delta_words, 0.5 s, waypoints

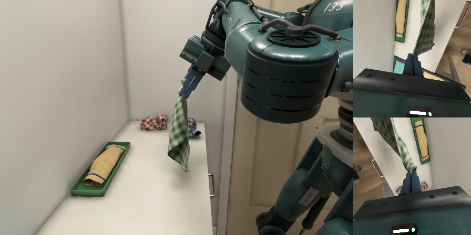R 40 125 773, -52 85 -2, -85 -51 12, 2. L 21 129 578, -48 86 14, 86 50 -10, 2. Base. Camera 1208, 0 32 95, 100 0 0

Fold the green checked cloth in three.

R right 0 tipaway 0 close 1 L right 0 tipaway 0 close 2
